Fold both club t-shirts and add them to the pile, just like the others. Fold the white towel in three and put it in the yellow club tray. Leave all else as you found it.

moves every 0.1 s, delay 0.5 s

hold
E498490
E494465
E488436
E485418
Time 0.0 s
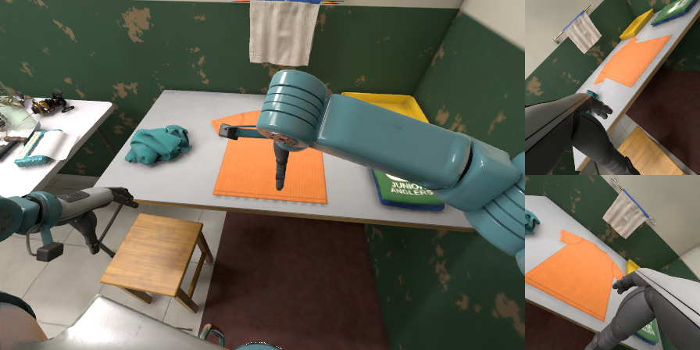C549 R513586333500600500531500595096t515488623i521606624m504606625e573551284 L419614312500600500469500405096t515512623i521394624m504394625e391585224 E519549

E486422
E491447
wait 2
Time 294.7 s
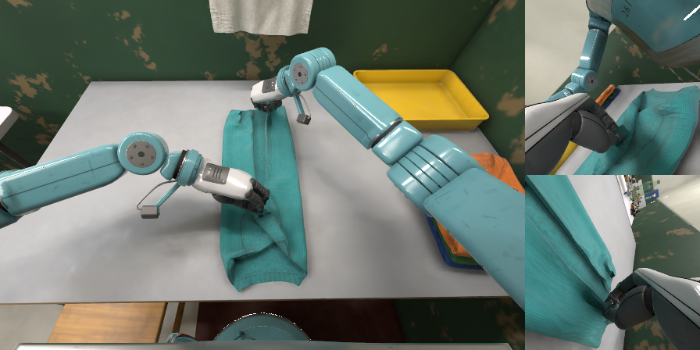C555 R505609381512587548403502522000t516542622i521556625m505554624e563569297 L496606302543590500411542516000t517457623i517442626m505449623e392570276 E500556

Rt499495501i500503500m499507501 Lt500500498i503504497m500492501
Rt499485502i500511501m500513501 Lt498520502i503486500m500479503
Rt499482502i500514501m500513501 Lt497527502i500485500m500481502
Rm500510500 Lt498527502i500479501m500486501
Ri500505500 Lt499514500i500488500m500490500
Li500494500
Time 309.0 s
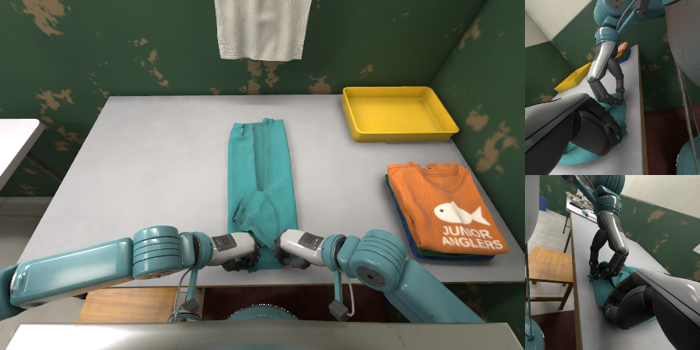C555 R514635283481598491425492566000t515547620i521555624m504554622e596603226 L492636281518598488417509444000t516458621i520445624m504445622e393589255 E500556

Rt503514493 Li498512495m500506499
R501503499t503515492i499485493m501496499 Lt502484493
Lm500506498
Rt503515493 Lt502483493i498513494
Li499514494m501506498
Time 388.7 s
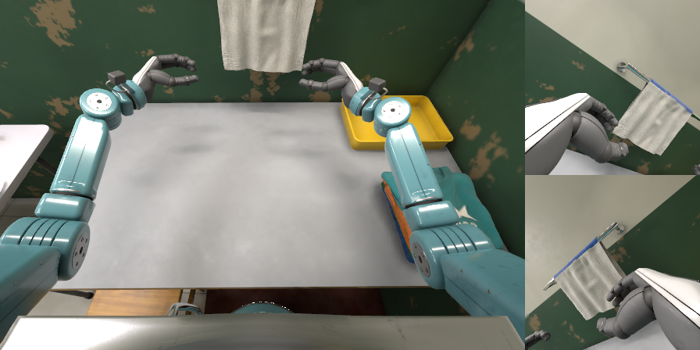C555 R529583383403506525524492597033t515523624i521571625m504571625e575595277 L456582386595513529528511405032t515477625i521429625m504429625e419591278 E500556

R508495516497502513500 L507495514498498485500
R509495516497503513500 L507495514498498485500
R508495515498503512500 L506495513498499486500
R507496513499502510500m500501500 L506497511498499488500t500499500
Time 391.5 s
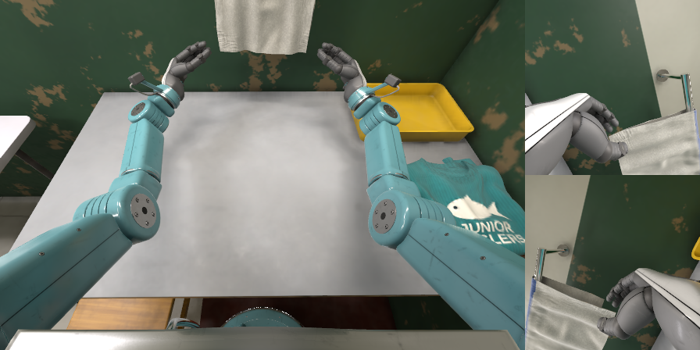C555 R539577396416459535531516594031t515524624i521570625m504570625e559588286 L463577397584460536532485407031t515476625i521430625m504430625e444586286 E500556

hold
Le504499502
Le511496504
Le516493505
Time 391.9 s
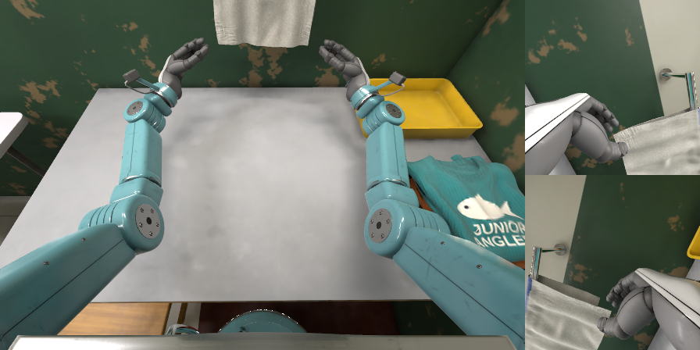C556 R539574393416459535531515594031t515524624i521570625m504570625e558590283 L463573394584460536532485407031t515476625i521430625m504430625e445588284 E500556

Le518491506
L500500500e517489507
Le516488508
Le514487508
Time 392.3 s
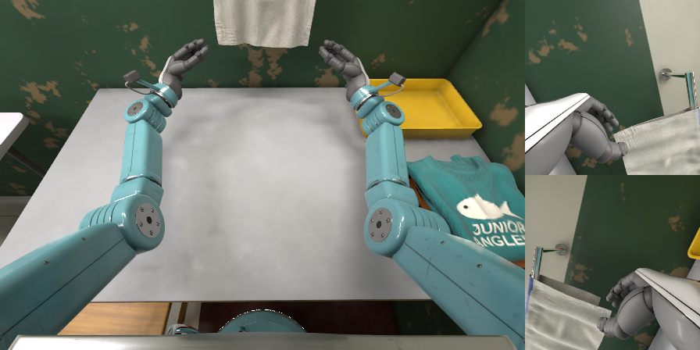C555 R539574393416459535531515594031t515524624i521570625m504570625e558589283 L463574394584460536532485407031t515476625i521430625m504430625e448588284 E500556

L500501500500500500500e513486508
L500500500e511485508
Le510485509
Le509484509
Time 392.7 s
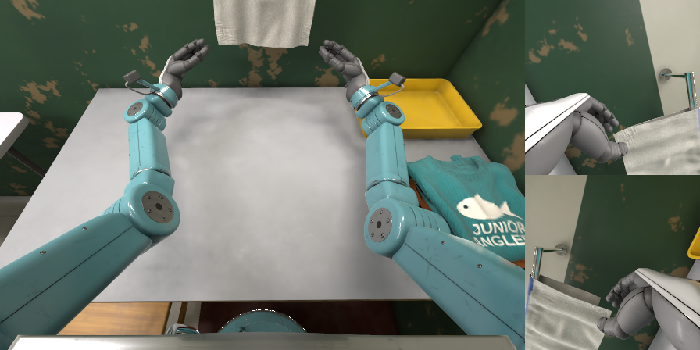C555 R539574393416459535531515594031t515524624i521570625m504570625e558589283 L463574394584460536532485407031t515476625i521430625m504430625e453584286 E500556

Le507483509
Le505482509
Le503482509
Le502483509
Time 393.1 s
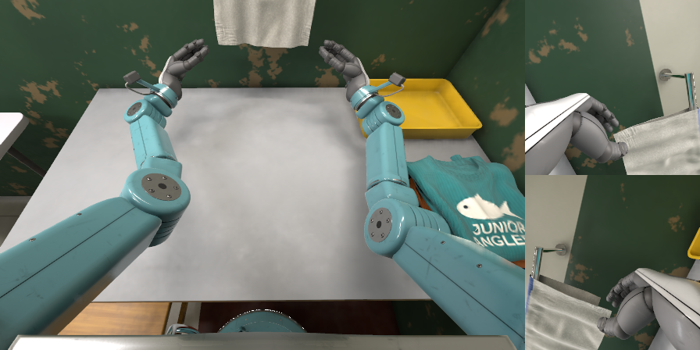C555 R539574393416459535531515594031t515524624i521570625m504570625e558589283 L463574394584459536532485407031t515476625i521430625m504430625e459578290 E500556

Le500483509
Le499482509
Le497482509
Le495483509
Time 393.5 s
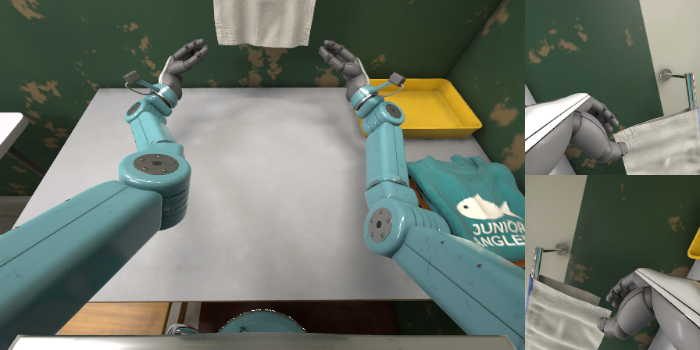C555 R539574393416459535531515594031t515524624i521570625m504570625e558589283 L463574394584459536532485407031t515476625i521430625m504430625e462571293 E500556

Le494483508
Le492483508
R500501501 L501500501e491486508
R499501503 L501501503e491493505
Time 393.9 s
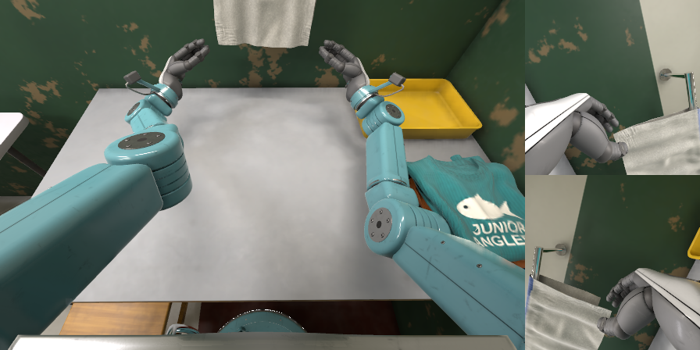C555 R539574393416459535531515594031t515524624i521570625m504570625e558589283 L463574394584459536532485407031t515476625i521430625m504430625e463564297 E500556

R499502507 L502502507e490501504
R498502511e506490511 L502503511500500500500e486505502
R497503513e507486513 L503504512e482508501
R496502513e505484514 L503503512e481509500
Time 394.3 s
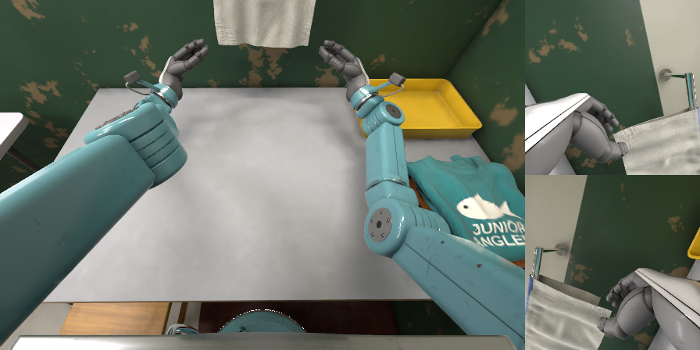C555 R539574393416459535531515594031t515524624i521570625m504570625e558589283 L463574394584459536532485407031t515476625i521430625m504430625e460556300 E500556

R495501511e503484513 L503502512e481510500
R494501510e503485512 L504502511
R493501508 L504501509500500500500
R492500505499500499500 L504500507
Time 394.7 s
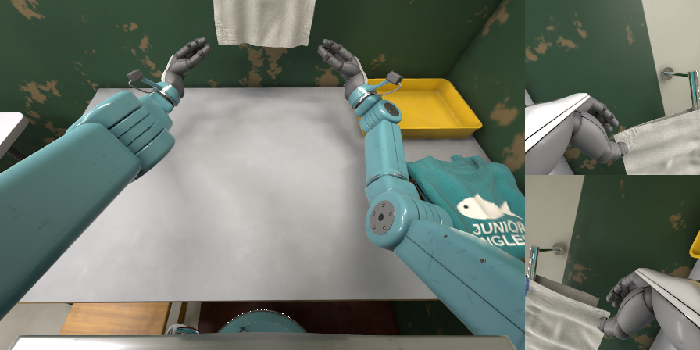C555 R539575396416459535531515594031t515524624i521570625m504570625e559587286 L464574397584459535532485406031t515476625i521430625m504430625e455555302 E500556

R490500503 L504500505
R490499503 L506499503
R490499503 L509498503
R490498502e499497502 L512497502
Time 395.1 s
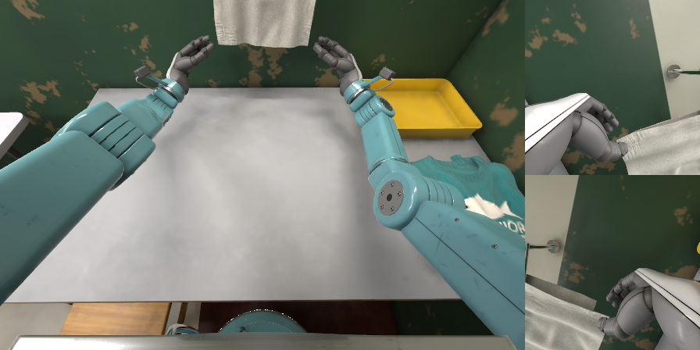C556 R537576401416459535531515594031t515524624i521570625m504570625e560580292 L466575402584459535532485406031t515476625i521430625m504430625e447560301 E500556

R488497502e499498501 L512497502
R488497501 L513496501
R489496501 L512497501
R492498501 L509498501e498504498
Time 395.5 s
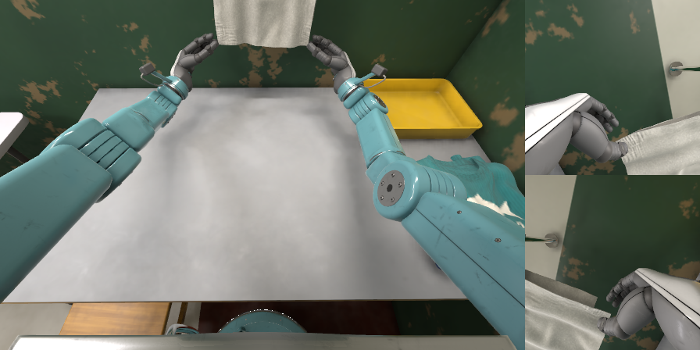C555 R533576403415460535531515594031t515524624i521570625m504570625e559577294 L468575404584459535532485406031t515476625i521430625m504430625e441565300 E500556

R495498501 L506498500e493508497
hold
hold
hold
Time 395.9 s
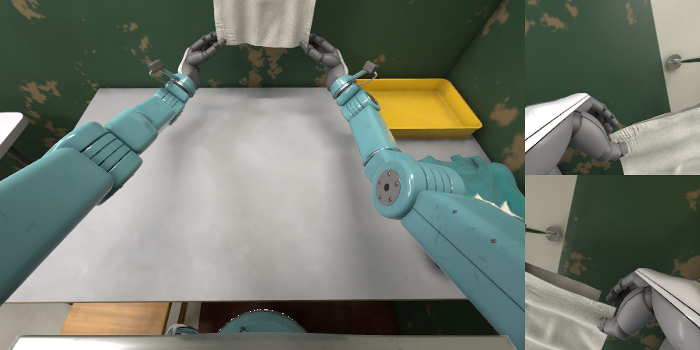C556 R527574403415460535531515594031t515524624i521570625m504570625e557576294 L474574405584459535532485406031t515476625i521430625m504430625e442565299 E500556

hold
hold
Rt500504500i500496500m500496500 Lt500496500i500504500m500504500
Rt500505500i500497500m500498500 Lt500494499m500502500
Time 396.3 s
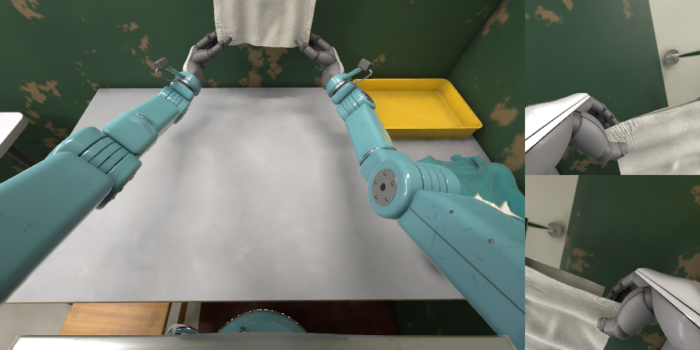C555 R525573404415460535531516594031t515524624i521570625m504570625e557576294 L476573405584459535532485406031t515476625i521430625m504430625e440567299 E500556

Rt500501500i500499500m500499500 Lt500498500i500501500
Rt500501500i500499500m500499500 Lt500496499i500502500m500501500
Rt501509498i500493499m500496499 Lt501490497i500507498m500504499
Rt500500501i500499500m500499500 Lt500499500i500501500m500501500
Rt500507498i500496499m500497499 Lt499503501
Rt499496501i500502501m500500501 Lt499506502m500499501
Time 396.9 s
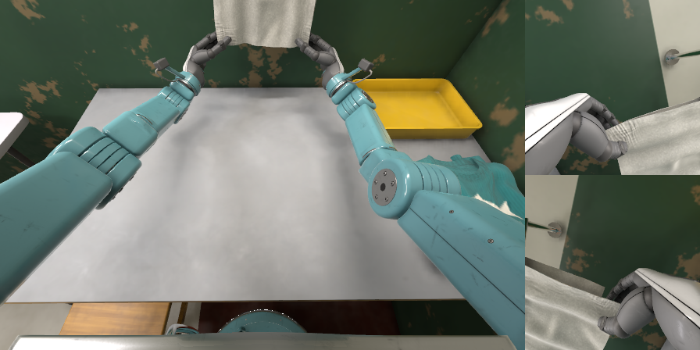C555 R525573404415460535531516594026t515527624i521567625m504568625e557576294 L476573405584459535532485406025t515473624i521433625m504433625e440567299 E500556

Rt500501501i500498501m500496501 Lt500500501i500502501m500504501
Rt500502500i500499500m500499500 Lt500495499i500503499m500502499
Rt500500501i500498500m500499500 Lt500498500i500501500m500502500
Rt500501500i500499500m500499500 Lt500499500i500501500m500501500
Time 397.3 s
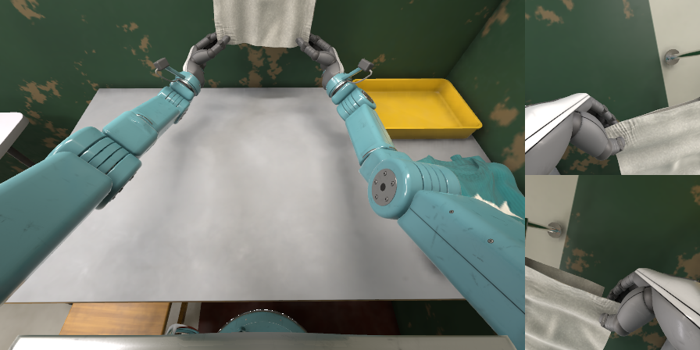C555 R525574404415460535531516594018t516532623i521563625m504566625e557576294 L476573405584459535532485406015t516466623i521438624m504435625e440567299 E500556

Rt500503500i500496500m500496500 Lt500497500i500503500m500504500
Rt500504500m500495500 Lt500496500i500505500m500505500
Rt500506498i500496499m500498499 Lt500497499i500502499m500501499
Rt500501500i500499500m500499500 Lt501491497i500506498m500503499
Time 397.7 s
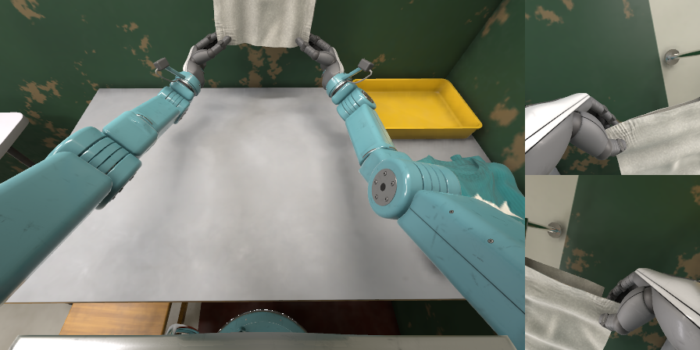C555 R525574404415460535531516594016t515532624i521563625m504563625e557576294 L476573405584459535532485406017t515468624i521437625m504437625e440567299 E500556

Rt500503499i500498499m500499499 Lt500499500i500501500m500501500
Rt501508498i500494498m500496499 Lt500494499i500504500m500503500
Rt500499501i500500501m500499501 Lt501490497i500507498m500504499
Rt500501500i500500501m500500501 Lt499503501i500499500m500500501
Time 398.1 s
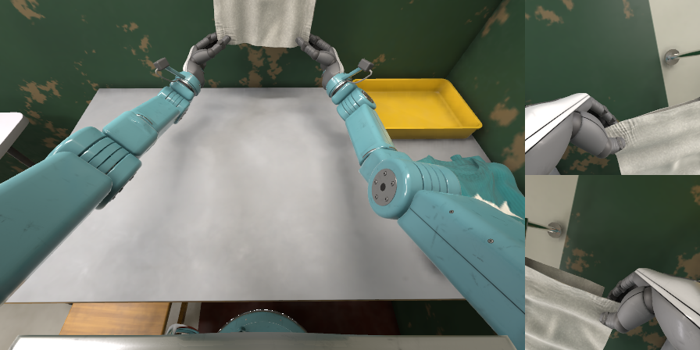C555 R525573404415460535531516594012t515534624i521560625m504560625e557576294 L476573405584459535532485406012t515466624i521439625m504440625e440567299 E500556

Rt501508497i499495498m500497499 Lt500498499i500502499m500502499
Rt502521491i499485494m500492496 Lt501488495i499508497m500504498
Rt499497501i500500501m500499500 Lt503478490i499515494m500508496
Rt499494502i500504501m500497501
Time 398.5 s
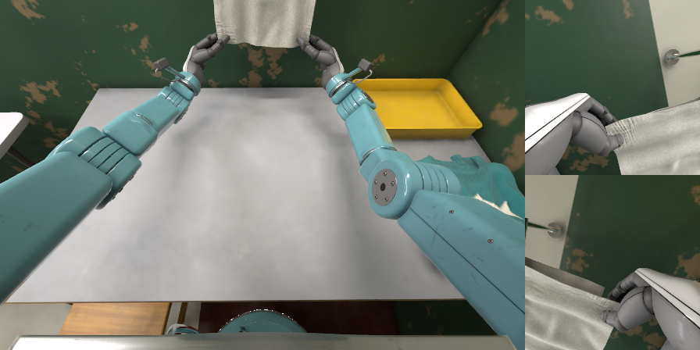C555 R525574404415460535531516594002t516540623i521555624m504558624e557576294 L476573405584459535532485406003t516461623i521443625m504442625e440567299 E500556

hold
Rm500496501
Rm500495500 Lt503481491i499515494
Rm500495500 Lm501504499
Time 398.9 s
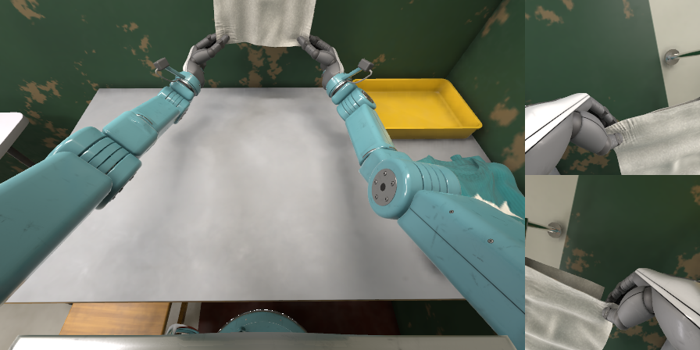C555 R525573404415460535531516594000t516542622i521555624m504556624e557576294 L476573405584459535532485406000t516459622i521445624m504445624e440567299 E500556

Rt500502500m500499500
Rt501513496i500493498m500497498
Rt502522491i499486495m501495496 Lt503480491m500504498
Rt503526488i499484493m501492495
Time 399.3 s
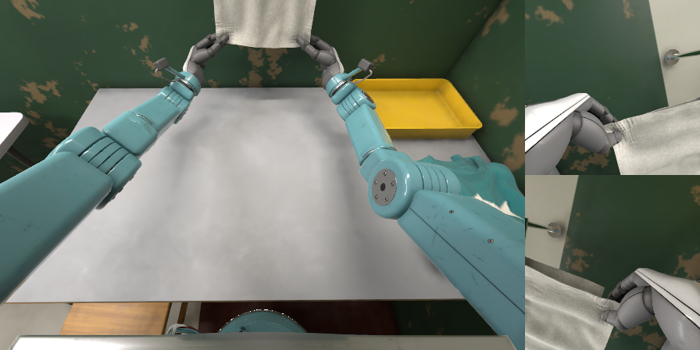C555 R525574404415460535531516594004t515537624i521558625m504553625e557576294 L476573405584459535532485406000t515457622i521445624m504448622e440567299 E500556

Li497515493
Rt502522490
Lm501505498
hold
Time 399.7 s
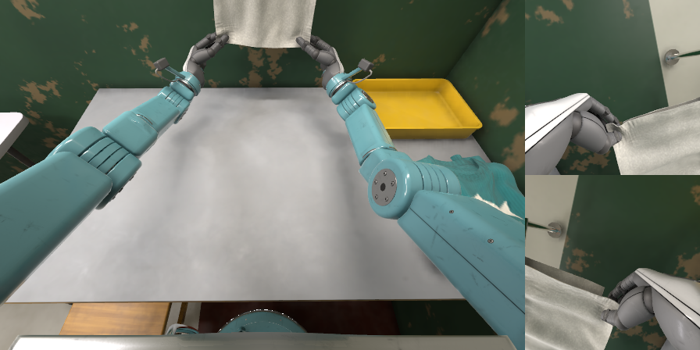C555 R525573404415460535531516594000t515538624i521557625m504549625e557576294 L476573405584459535532485406000t516456622i523446624m505449623e440567299 E500556

Ri500486494
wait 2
Rt502522490
hold
Rm500492496
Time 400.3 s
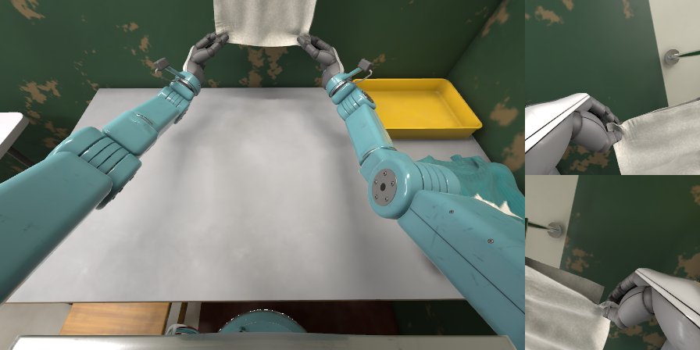C555 R525573404415460535531516594000t516542623i520555624m505549625e557576294 L476573405584459535532485406000t516455622i524446624m505449623e440567299 E500556

Rm500492496
hold
Ri498485494
Rm500493496
hold
Rt502523489i498485493
Rm500493496
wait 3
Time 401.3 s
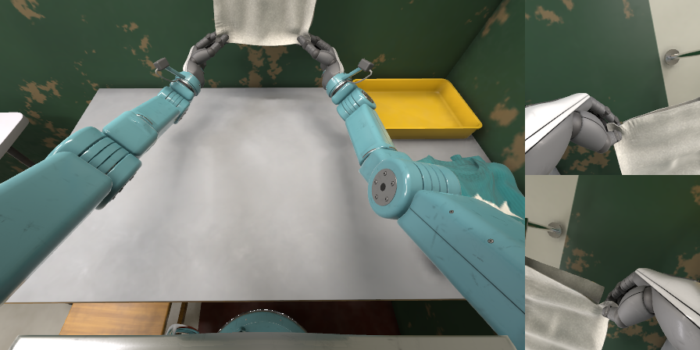C555 R525574404415460535531516594000t517542623i521555625m505547624e557576294 L476573405584459535532485406000t516455622i524446624m505449623e440567299 E500556

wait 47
L499500500
L497499501
L496498502501499500500e512487505
L498498501e519481507
L501500498500500500500t502480491e517481506
L502502496e513484504
L503501496499501500500e509490502
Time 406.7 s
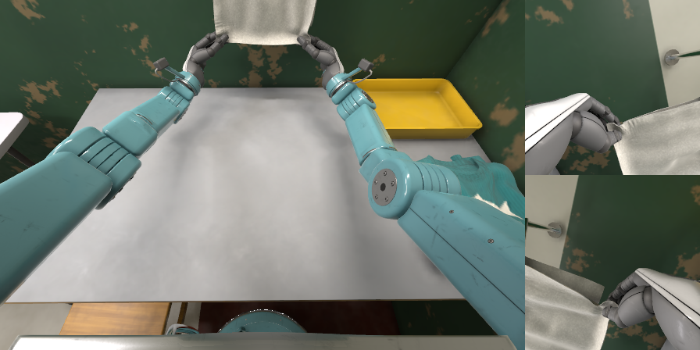C555 R525573404415460535531516594000t516543623i520555625m505547624e557576294 L475573405584459535532485406000t516455622i524446624m505449623e440567299 E500556

L502501498e504496501
Le501499500
Li495516493
hold
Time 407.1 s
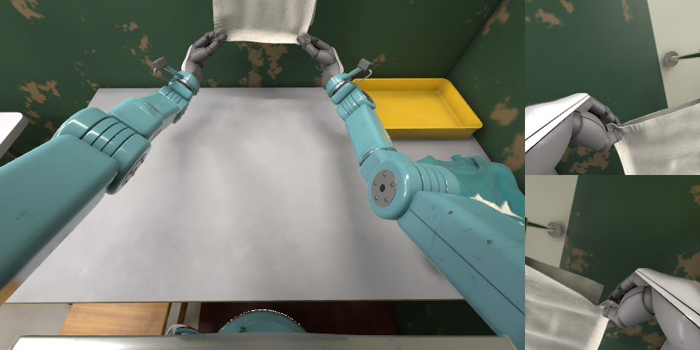C556 R525573404415460535531516594000t516543623i520555625m505547624e557576294 L475572405584459536533486407000t516455622i524446625m505449623e446561301 E500556

hold
Li501518492
Lm500506497
Lt506480490
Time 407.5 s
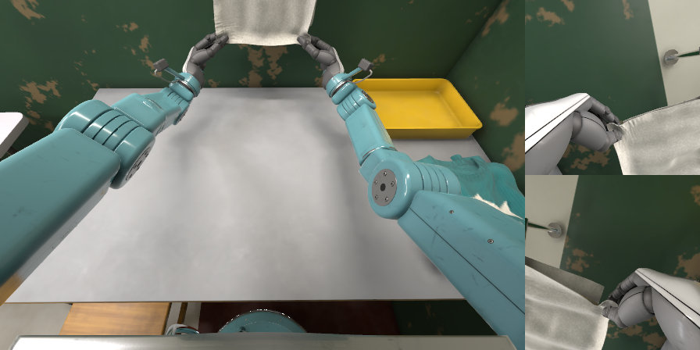C556 R526573404415460535531516594000t516543623i520555625m505547624e557576294 L476573404584459535532485406000t515455622i523445625m505449623e449558302 E500556

hold
hold
hold
hold
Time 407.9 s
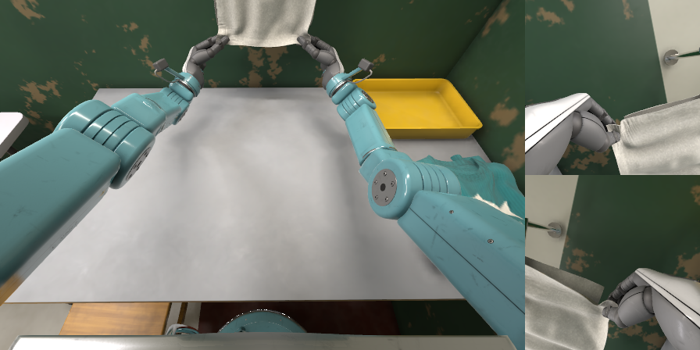C555 R525573404415460535531516594000t516543623i520555625m505547624e557576294 L476573404584459535532485406000t512455622i517445625m504448623e448558302 E500556

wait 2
Le503503499
hold
Le505506497
hold
Le505506497
hold
Le504507497
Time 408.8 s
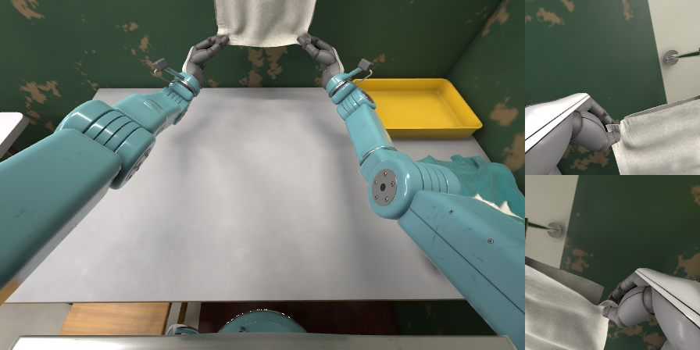C555 R525573404415460535531516594000t516543623i520555625m505547624e557576294 L475573404584459535532485406000t512455622i517445625m504449623e449559301 E500556

hold
Le502508496
hold
Le501508496
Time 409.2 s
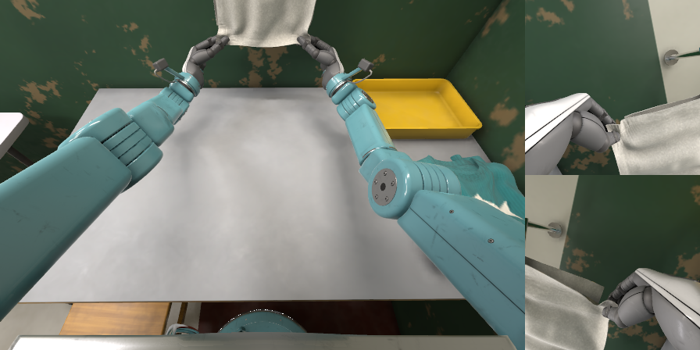C555 R525573404415460535531516594000t516543623i520555625m505547624e557576294 L475573404584459535532485406000t512455622i517445625m504449623e451561301 E500556

hold
Le499508497
hold
Le498508497
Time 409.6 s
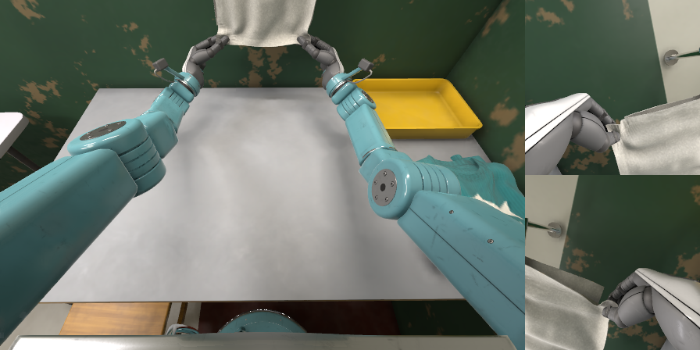C555 R525574404415460535531516594000t516543623i520555625m505547624e557576294 L475573404584459535532485406000t512455622i517445625m504449623e452564299 E500556

hold
Le496507497
hold
Le495506497
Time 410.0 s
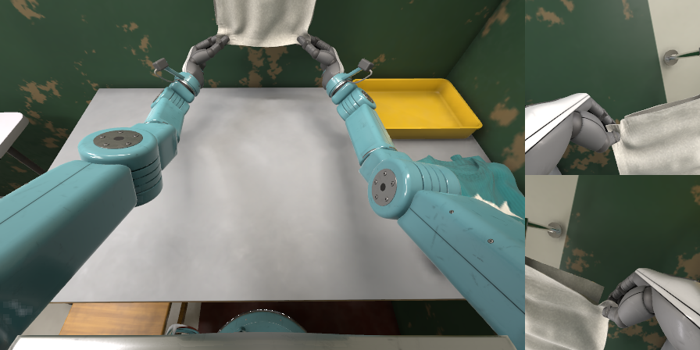C555 R525573404415460535531516594000t516543623i520555625m505547624e557576294 L476573404584459535532485406000t512455622i517445625m504449623e452567298 E500556

hold
Le494506498
hold
hold
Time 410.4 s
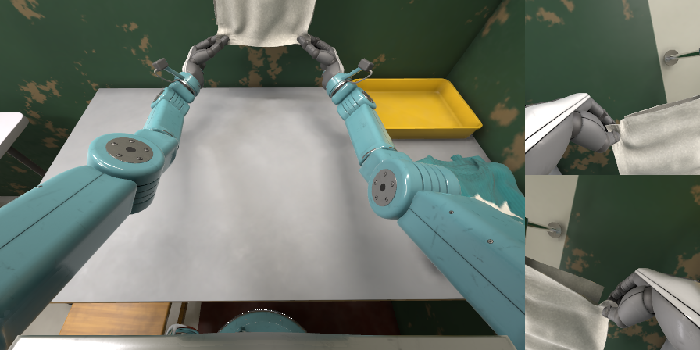C556 R525574404415460535531516594000t516543623i520555625m505547624e557576294 L475573404584459535532485406000t512455622i517445625m504449623e450569297 E500556

hold
hold
hold
hold
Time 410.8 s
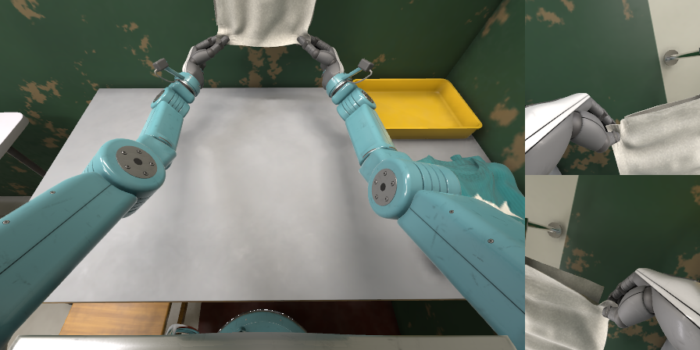C555 R525573404415460535531516594000t516543623i520555625m505547624e557576294 L476573404584459535532485406000t512455622i517445625m504449623e448571296 E500556

hold
hold
R501499497498500500500e505510493 L499501497498500501500
R501497493497500500500e508520486 L499499493496500500500e510524484
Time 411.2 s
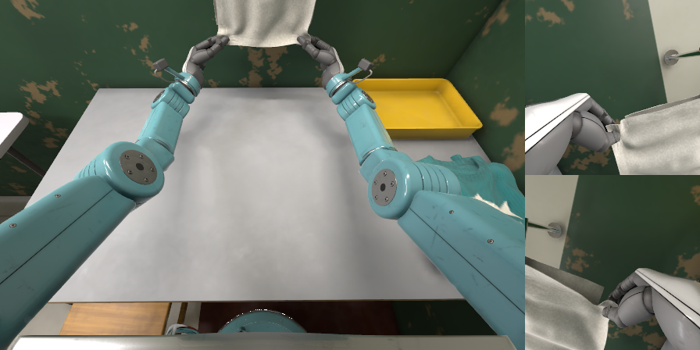C555 R525573404415460535531516594000t516543623i520555625m505547624e557576294 L476573404584459535532485406000t512455622i517445625m504449623e448572296 E500556

R501496490495500500500 L500496489495500500500e508529479
R500494488494500500500 L501494487495500500500e505528479
R500493487494500500500 L500494486494500500500e500525480
R499494487494500501500 L501494486494500499500e496522482
R499494488494500500500e531504491 L501494486494500499500e493518484
R499495487494499500500e533500493 L501495487494500499500e491515486
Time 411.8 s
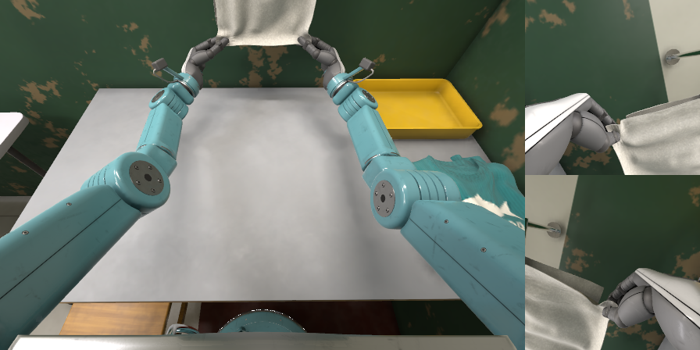C556 R526573403415461536531518593000t516543623i520555625m505547624e558580292 L475573403584461536532482407000t512455622i517445625m504449623e450577293 E500556

R499495488495499501500e527498494 L500495488495500499500e491511489
R500497490496500501500e517499495 L500496491496500499500e493508492
R500498495498500501500e508500497 L500498495498500500500
Re503500499
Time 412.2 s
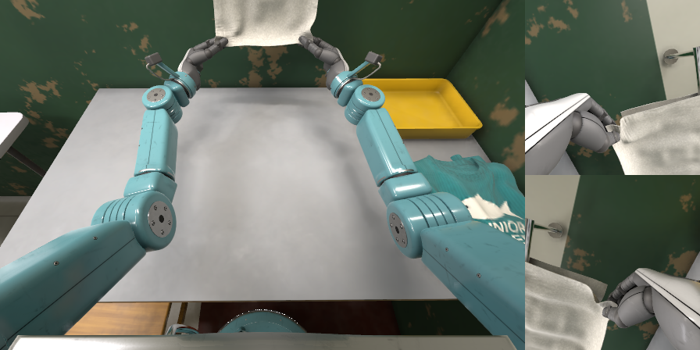C555 R526570398415464540532526591000t516542623i520555625m505547624e568587285 L476571397584464540532475409000t512455622i517445625m503449623e450587284 E500556

hold
hold
hold
R500500500499500500500
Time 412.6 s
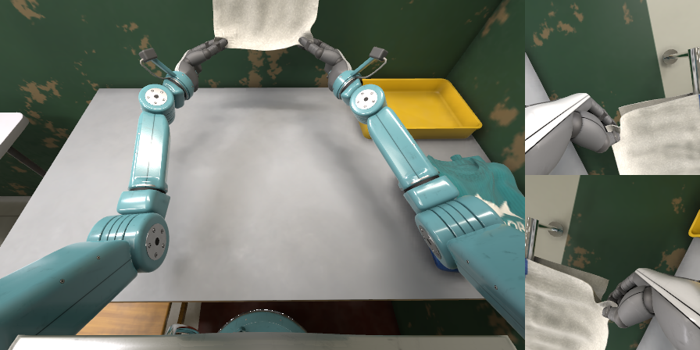C555 R525569393415467542532533589000t516542623i520555625m505547624e579587283 L476569393584466543532467411000t512455622i517445625m503449623e447593279 E500556

hold
R500500500
hold
R500497500 L500497500
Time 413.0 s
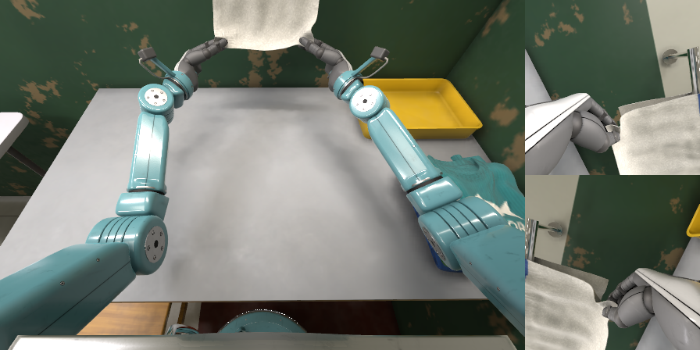C555 R525569392415467542531533589000t516542623i520555625m505547624e579587282 L476569392584467543532467411000t512455622i517445625m503449623e447593279 E500556

R500490499501500500500e496492498 L500490499e499490500
R499481499e493482497 L500481499e498479499
R500473498e490477497 L500474498e498472499
R500472499e489477497 L500473499500500500500e499472500
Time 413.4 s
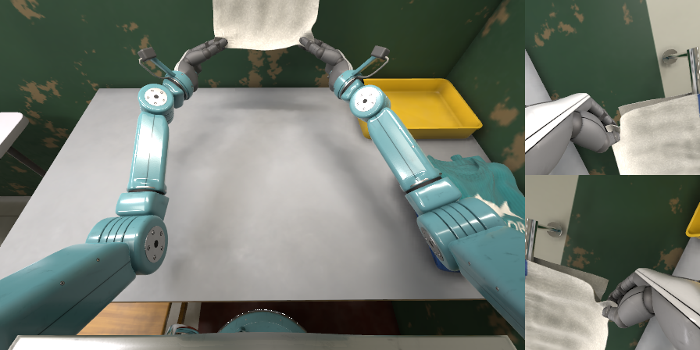C555 R525569392415467542531534589000t516542623i520555625m505547624e579588282 L476569392584467543532467411000t512455622i517445625m503449623e447593279 E500556

R500476500e490477497 L500476501e499473500
R500479501e491477498 L499479501e499473500
R500481500e490478497 L499480500e500474499
R500482500e489478497 L500482500e500474499
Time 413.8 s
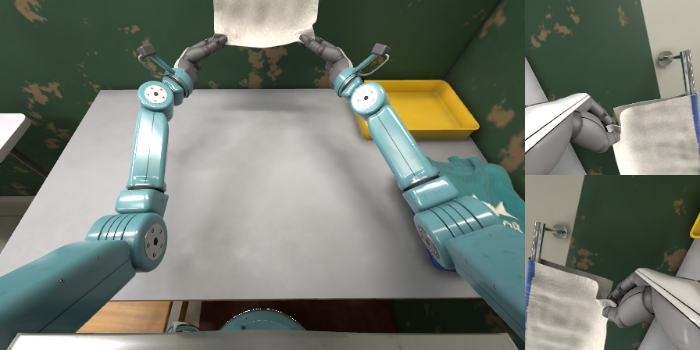C556 R525567394415467542531533589000t516542623i520555625m505547624e577588283 L476567393584467543532467411000t512455622i517445625m503449623e447592280 E500556

R500484501e487478497 L501484501e501474499
R500488501e484479497 L500488501e501474499
R500496501499500500500e486488498 L500495501499500500500e501484499
hold
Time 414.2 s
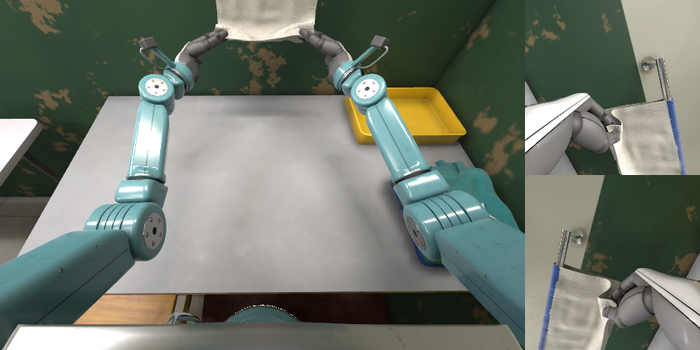C556 R525566397415467542531533589000t516542623i520555624m505547624e573587286 L476566397584466542532468411000t512455622i517445625m503449623e446590284 E500556

hold
hold
L500499499
hold
